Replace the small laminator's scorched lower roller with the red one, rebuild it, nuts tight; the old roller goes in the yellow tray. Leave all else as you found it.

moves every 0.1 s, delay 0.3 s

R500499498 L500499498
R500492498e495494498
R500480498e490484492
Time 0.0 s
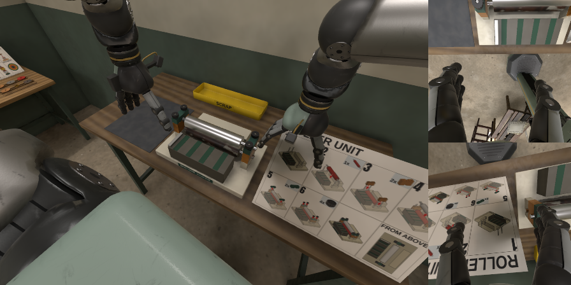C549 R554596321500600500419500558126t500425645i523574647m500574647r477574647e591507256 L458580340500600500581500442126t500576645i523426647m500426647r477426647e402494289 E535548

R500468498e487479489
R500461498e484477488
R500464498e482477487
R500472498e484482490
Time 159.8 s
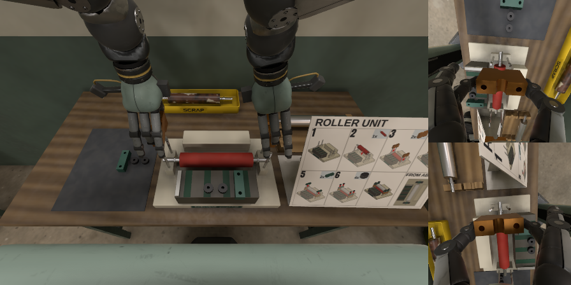C555 R539589318526597500499500400073t500453645i523587641m500544647r477578645e581487284 L468587317500600499501501600073t500549645i523423645m500459647r477422645e403497284 E500555

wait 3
R504507499 L500508498
R509517499500500499500 L499518498
R510520499499500499500e501509510 L499522498500499501500
R508517499e500508509 L500519499
R505512498e499507507 L500513498
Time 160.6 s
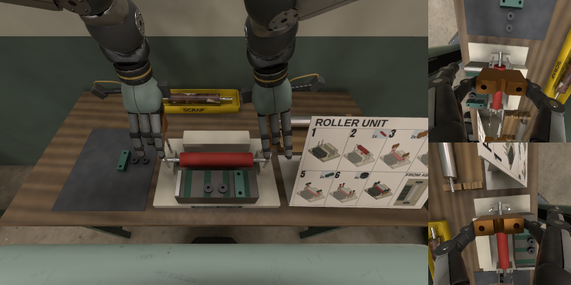C555 R540590318526597500499500400073t500453645i523587641m500544647r477578645e581488285 L468589317500600500501500600073t500549645i523423645m500459647r477422645e403498285 E500555

R502508498e498505505 L500507497
R500505498 L500504497
R500504498 L500504498
L501502499
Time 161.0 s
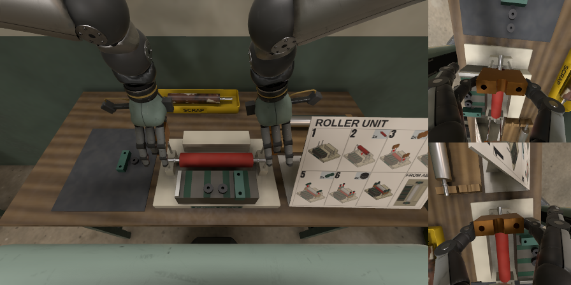C555 R543599318527596499499499400073t500453645i523587641m500544647r477578645e582491288 L468598317499600499501501600073t500549645i523423645m500459647r477422645e403502289 E500555

L501499499
hold
hold
hold
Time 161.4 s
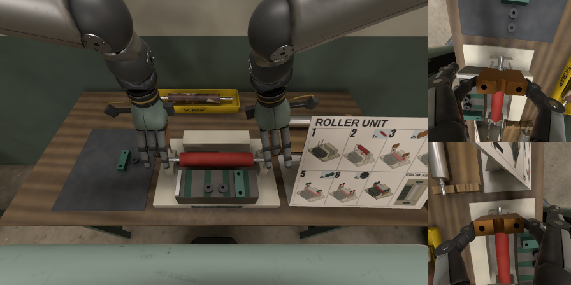C555 R543602318527596499499499400073t500453645i523587641m500544647r477578645e582492290 L468601317499600499500501600073t500549645i523423645m500459647r477422645e403503290 E500555

R500502499 L500502498
R500507498 L500506498e503502503
R500508499 L500508498e503503504
R500507499 L500507498e503504505
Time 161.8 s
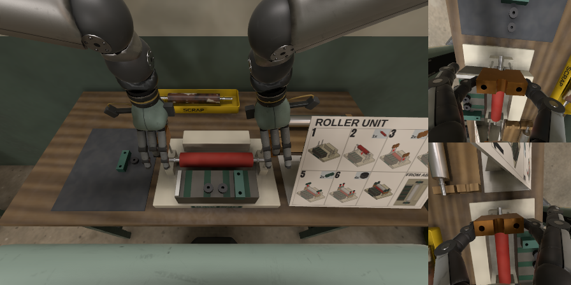C555 R543602318527596499499499400073t500453645i523587641m500544647r477578645e582492290 L468601317499600499501501600073t500549645i523423645m500459647r477422645e403503290 E500555

R500503498 L500503498e503504504
Le502503503
hold
hold
